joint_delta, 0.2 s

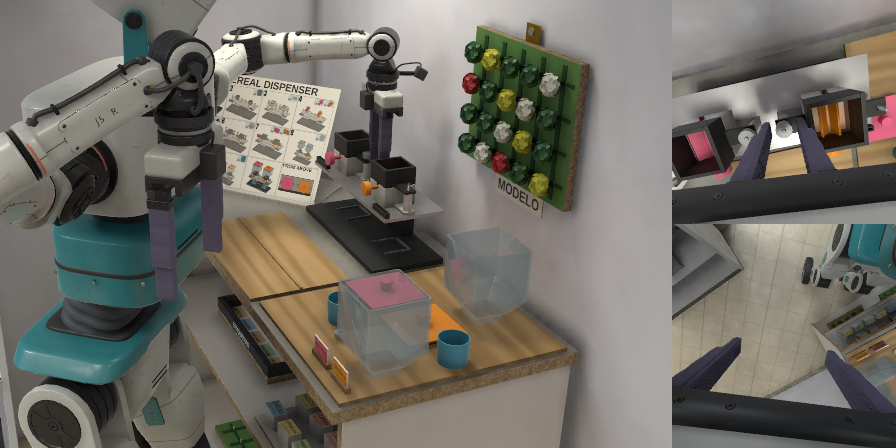R joints 153 73 -115 118 123 -114 47, 301 -346 380, 0 0 -100, 0 100 0, 128. L joints 83 97 -77 92 91 -96 -150, 327 596 196, 0 0 -100, 57 -82 0, 38. Torso joints 393. Base. Camera 752 -1325 908, -24 88 -40, 96 27 2

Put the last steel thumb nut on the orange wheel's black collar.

R500501500500500500500500 L509496521498499470502500 B500500500
